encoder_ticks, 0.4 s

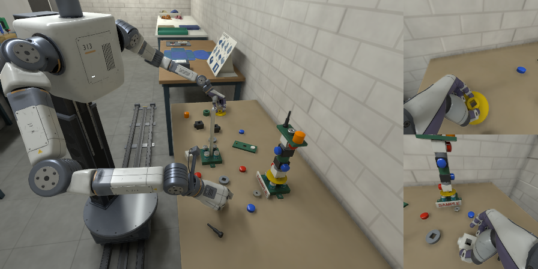R joints 35 27 -40 75 52 -43 32, 657 -124 65, 0 54 -84, 100 0 0, 37, tips 15 11 124, 15 82 126, 6 43 74, -10 40 66, -22 39 60. L joints -22 57 5 81 88 -24 13, 458 539 19, 29 -46 -84, -85 -53 0, 15, tips 16 -24 124, 16 -64 126, 6 -44 72, -10 -40 64, -21 -39 57. Torso joints 718. Base. Camera 758 -593 669, -28 76 -59, 93 37 3
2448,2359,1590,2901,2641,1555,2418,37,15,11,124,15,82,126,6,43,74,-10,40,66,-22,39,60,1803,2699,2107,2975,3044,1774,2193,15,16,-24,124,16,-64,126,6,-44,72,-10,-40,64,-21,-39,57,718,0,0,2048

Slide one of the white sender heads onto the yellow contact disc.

2448,2359,1590,2900,2642,1555,2417,37,15,12,124,15,83,126,6,43,73,-10,40,66,-22,39,60,1722,2769,2160,3120,2901,1765,2424,1,16,-35,122,16,-53,123,6,-44,67,-10,-40,59,-21,-40,54,718,0,0,2048
